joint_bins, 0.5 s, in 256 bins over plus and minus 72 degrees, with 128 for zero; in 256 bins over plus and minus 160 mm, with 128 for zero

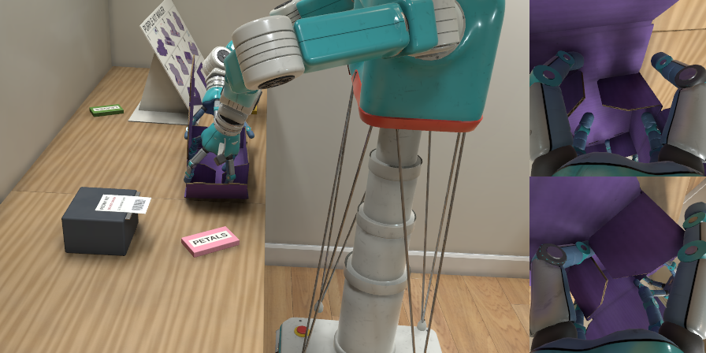R joints 51 39 -69 85 -70 44 116, 437 -44 842, -9 76 -64, -5 64 77, 74, tips 0 -39 122, 85 0 117, 0 48 123, -72 0 123. L joints 77 51 -102 115 -131 50 146, 433 163 842, 33 -18 -93, 64 76 8, 95, tips 0 54 124, 54 0 123, 0 -55 123, -54 0 123. Torso joints 482. Base. Camera 282 1343 1433, 2 -89 -45, -100 -5 6

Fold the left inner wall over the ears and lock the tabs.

128 128 128 128 128 128 128 175 128 128 128 128 128 128 128 128 128 128 128 128 125 133 130 130 126 122 127 194 128 128 128 128 128 128 128 128 128 128 128 128 128 128 128 128
